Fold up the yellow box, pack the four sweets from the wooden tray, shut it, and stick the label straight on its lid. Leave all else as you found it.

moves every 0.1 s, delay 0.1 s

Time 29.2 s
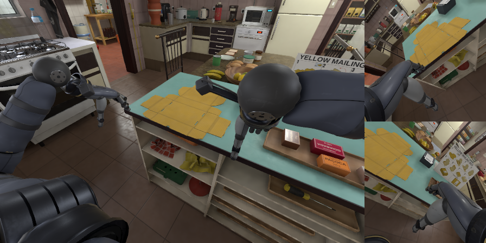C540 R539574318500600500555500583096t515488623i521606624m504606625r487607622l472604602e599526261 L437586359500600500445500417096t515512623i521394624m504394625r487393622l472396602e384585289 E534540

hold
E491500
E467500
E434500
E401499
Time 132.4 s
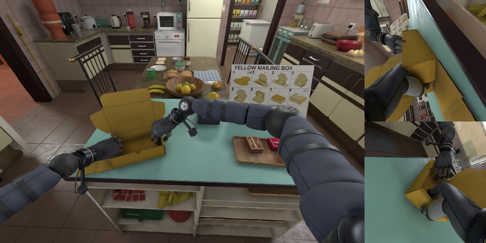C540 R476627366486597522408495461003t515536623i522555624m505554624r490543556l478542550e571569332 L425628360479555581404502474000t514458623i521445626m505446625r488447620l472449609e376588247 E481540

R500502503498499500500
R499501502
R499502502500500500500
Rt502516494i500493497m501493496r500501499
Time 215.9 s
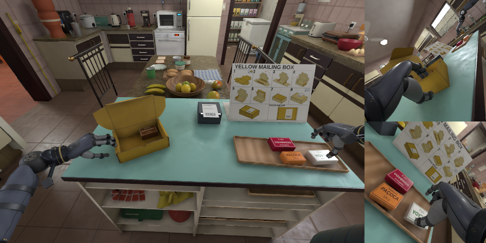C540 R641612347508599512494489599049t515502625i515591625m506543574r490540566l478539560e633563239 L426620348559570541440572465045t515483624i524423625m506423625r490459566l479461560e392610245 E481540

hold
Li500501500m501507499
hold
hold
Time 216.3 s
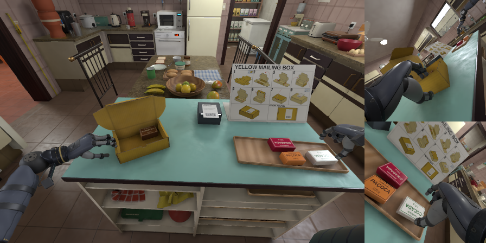C540 R643612347508599511494489599049t515502625i515591625m506543574r490540566l478539560e633563239 L426620348559569542440572465045t515483625i524423625m506423625r490459566l479461560e392611245 E481540

R499500500
R498500500 Li499501501
hold
hold
hold
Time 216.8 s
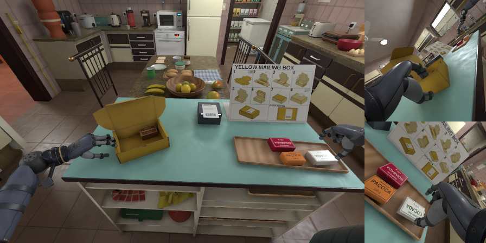C540 R643612347508599511494489599049t515502625i515591625m506543574r490540566l478539560e633563239 L426620348559569542440572464045t515483625i524423626m507423625r490459566l479461560e392611245 E481540

R500512500
R500523499500501500500 Li500502499
R500523499
R500520499
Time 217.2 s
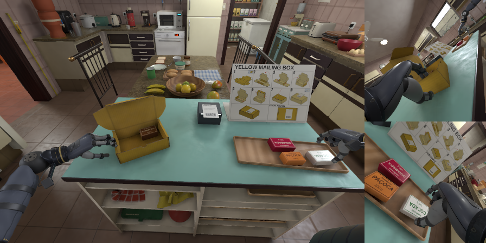C540 R643620346508599511495489599049t515502625i515591625m506543574r490540566l478539560e633563239 L426620348559569542440572464045t515483625i524423625m507423625r490459566l479461560e392611245 E481540

R499518500
R499515501
R500509501e500503502 Lm499507498
Re500503501
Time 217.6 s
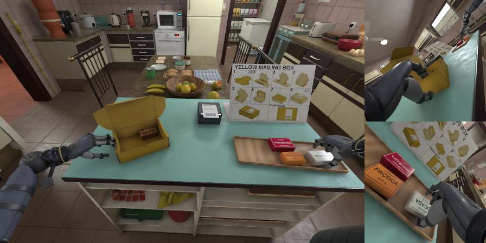C540 R643626346508599511495489599049t515503625i515591625m506543574r490540566l478539560e634564240 L426620348559569542440572464045t515483625i524423625m506423625r490459566l479461560e392611245 E481540

Li500501500
R499499500
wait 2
Rt500503499i500494500 Lm501507498
hold
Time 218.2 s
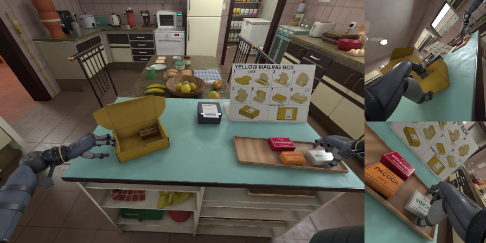C540 R643626346509599511495489599049t515503625i515590625m506543574r490540566l478539560e633564240 L426620348559569541440572465045t515483625i524423625m506423625r490459566l479461560e392611245 E481540

Rt500504500i500494500
Rt500505500i500494500 Lm500508499
Rt500506500i500494500
Ri500494500
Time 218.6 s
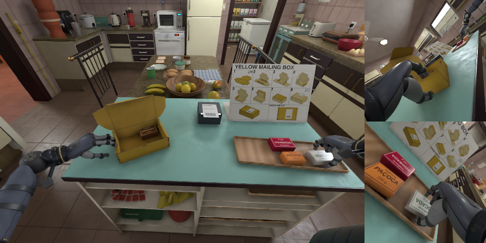C540 R643626346509599511495489599039t515508624i515582625m506543574r490540566l478539560e634564240 L426620348559570542440572464045t515483625i524423625m506423625r490459566l479461560e392610245 E481540

Rt500504500i500495500
Rt500499500i500500501
Rt500504500i500496500r500500499l501500499
Rt500509500i501492499m500500497r500500497l501500497
Rt500512499i501488498
Rm500500497r500500497
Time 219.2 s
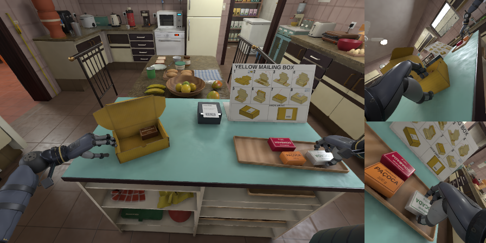C540 R643626346509599511495489599034t515512624i515578625m506543572r490540564l479539558e633564240 L426620348559569542440572464045t515483625i524423625m506423625r490459566l479461560e392610245 E481540

Rt501513499i501488499m500500497r500500497l501500498
Rm500500497l501500498 Li500501501
Rt501512499m500500497r500500497l500500498
Ri501487498m500500497r500500497l500500498
Li500502500
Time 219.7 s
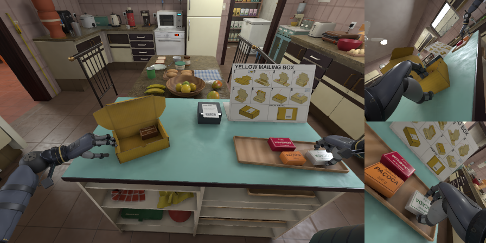C540 R643626346509599511495489599033t515512624i515578626m506543568r490540560l479539555e634564240 L426620348559569542440572464045t515483625i524423626m506423625r490459566l479461560e392610245 E481540

R499490500m500500497r500501497l500501498
R499472500 Li500502499
R492462501e499498494 Lm500508498
R478463501499499500500i501488498m500501498r499501499l500501499
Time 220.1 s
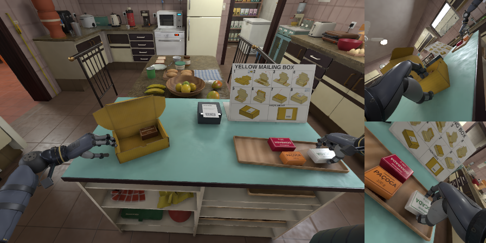C540 R642618346509599511495489599033t515512624i515577625m506544565r491541557l479540552e633563238 L426620348559569542440572464045t515483625i524424626m506423625r490459566l479461560e392610245 E481540

R462474502499498500500
R448488502500497500500
R441496503500496500500m500501499r500501499l500501499e501499506 Li500501500
R439498503500496501500e502500510
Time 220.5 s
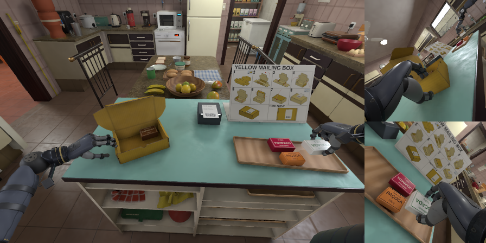C540 R624610347508599511492489599034t515512624i515577625m506545563r490542557l478541552e634562239 L426620348559569542440572465045t515483625i524424625m506423625r490459566l479461560e392611245 E481540

R439498503500497501500e502500516
R438498503500497500500e502500523 Li500501500
R438497503500496500500e502499528
R439498503500496501500e501499533
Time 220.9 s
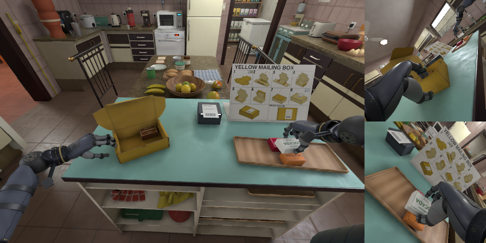C540 R597609348508599512486489598034t515512624i515577625m506545562r490542556l478542551e634561249 L426620348559570542440572464045t515483625i524423625m506423625r490459566l479461560e392611245 E481540

R439498503500497501500
R439498503499497500500
R439498503499496500500
R439498503498496501500 Lm500507499
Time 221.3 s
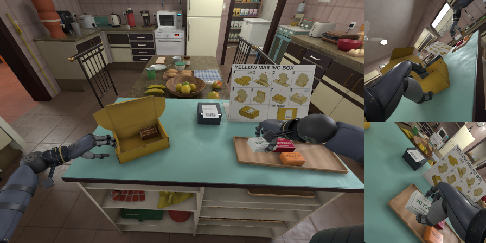C540 R570608349507599512481490598034t515512624i515577625m506545562r490542556l478542551e632558270 L426620348559570542440572464045t515483625i524423625m506423625r490459566l479461560e392611245 E481540

R439497503497496501500
R439497503498496500500
R439498503501497500500
R439498502503498500500e461489558 Li500501500
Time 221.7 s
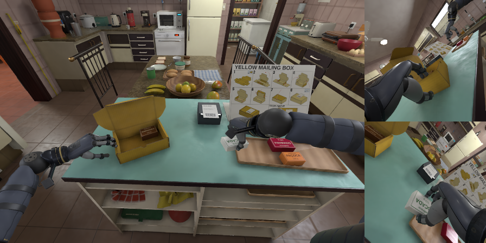C540 R543607350506599510475492597034t515512624i515577625m506545562r490542556l478542551e621554297 L426620348559570542440572464045t515483625i524423625m506423625r490459566l479461560e392611245 E481540

R439497502502497500500
R441497503501497500500
R442499504500497500500
R443499504500496500500e447495536
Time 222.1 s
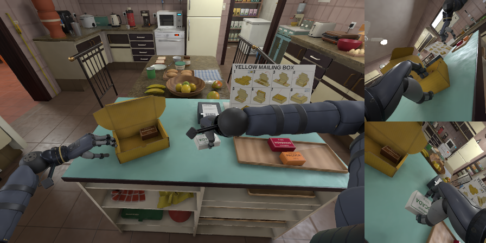C540 R517606351506599512472490595034t515512624i515577625m506545562r490542556l478542551e599550319 L426620348559569542440572464045t515483625i524423625m506423625r490459566l479461560e392611245 E481540

R445499504500496500500e449493529
R447498505500497501500e450495523
R447498506500497501500
R448499506500497500500t499513499r500501500
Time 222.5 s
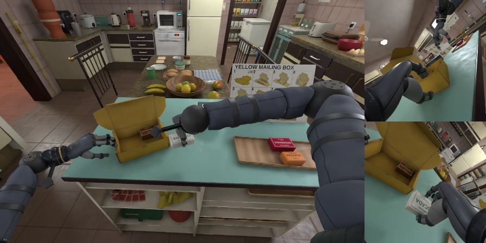C540 R493606352505599512467490594034t515512624i515577625m506545562r490542556l478542551e576548330 L426620348559569542440572464045t515483625i524423625m506423626r490459566l479461560e392611245 E481540

R449500506501497500500
R448499506501497501500e454500508 Lm500508498
R448499506500496501500e452498504
R449500506500496500500
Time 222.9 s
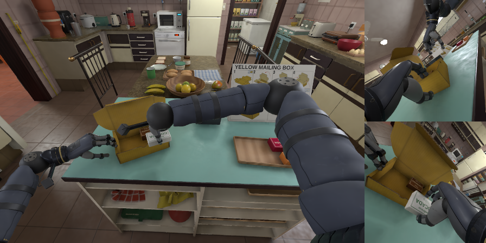C540 R469606355504599513463490592034t514512624i515577625m506545562r490543556l478542551e555549333 L426620348559570542440572465045t515483625i524423625m506423625r490459566l479461560e392611245 E481540

R449499506501497500500
R448498506501497501500
R461500504 Lm499508498
R482500502500499500500e484497497
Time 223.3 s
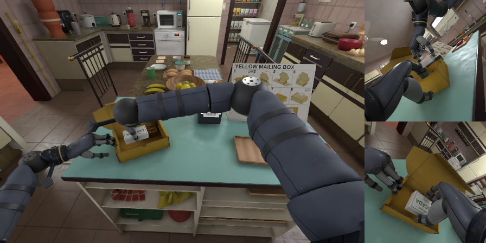C540 R447605357503599513458490590034t514512624i515577625m506545562r490543556l478542551e535550332 L426619348559569541440572464045t515483625i524423625m507423625r490459566l479461560e392610245 E481540

Re496495499
hold
Rt502513499
hold
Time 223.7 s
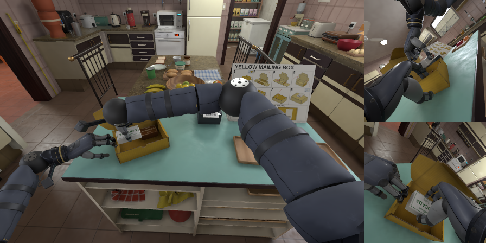C540 R445605357504599513458490590034t514512624i515577625m506545562r490543556l478542551e534549332 L426620348559569541440572465045t515483625i524423625m506423625r490459566l479461560e392611245 E481540

Lm500508499
hold
R500500501
Lm501508499
R500500501
Li499502499
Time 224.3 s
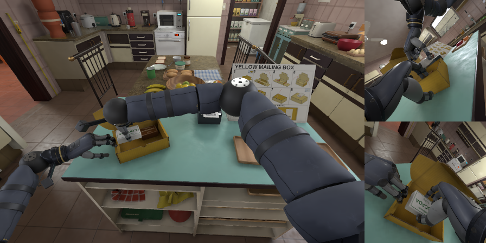C540 R445605358503599513458489590034t515512625i515577625m506545562r490543556l478542551e535549332 L426620348559569542440572465045t515483625i524423625m507423625r490459566l479461560e392610245 E481540

R500501502
R496510511
R491521520 Li500502500m500508498
R490528520 Lm500508498
R493529516
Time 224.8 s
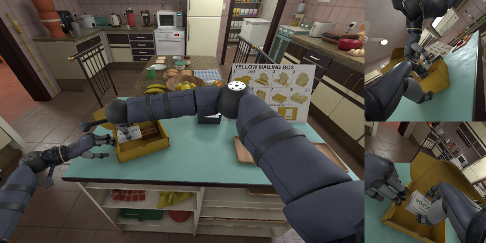C540 R442611363504599513458490590034t515512625i515577625m506545562r490543556l478542551e531555331 L426620348559569542440572464045t515483625i523424625m507423625r490459566l479461560e392610245 E481540

R497528509
R499526503 Li500501500
R499522500e497511498
R499517500e497505499
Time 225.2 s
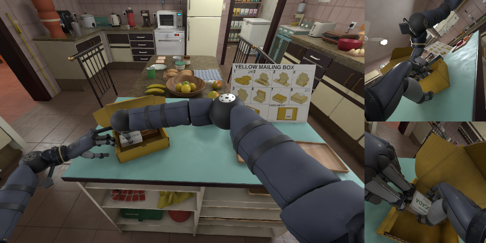C540 R441624366504599513458490590034t515512625i515577625m506545562r490543556l478542551e529562330 L426620348559569542440572464045t515483625i523424625m507423625r490459566l479461560e393610245 E481540

R500510500t500513499e499504499 Li500501501
Re500502500 Lm499508498
hold
Li501501500
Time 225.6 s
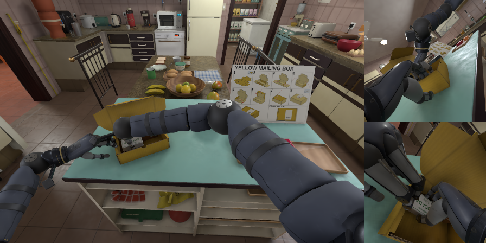C540 R441627367503599513458489590034t515512625i515577625m506545562r490543556l478542551e529563330 L426620348559569542440572465045t515483625i523424626m506423625r490459566l479461560e392611245 E481540

Rt500510499i501491499
Rt500503500i500497500
R500499500t500499500i500501500
R500498500t500498500i500502500
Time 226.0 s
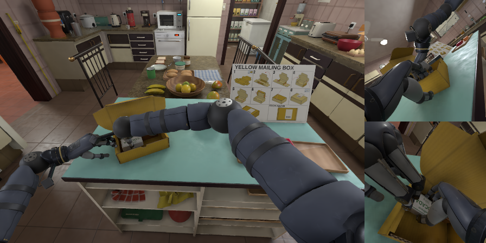C540 R441627366503599513458490590035t515511625i515578625m506545562r490543556l478542551e529563330 L426620348559569541440572465044t515483625i524424626m506424625r490459566l479461560e392611245 E481540

Rt500497500i500503500 Lm500507499
R499498501t500496500i500504500 Li500500499
R500498501501500500500t500495500i500506500m500499505r500498503l501498502
R500497499506500503500t500498500m500498507l500499502
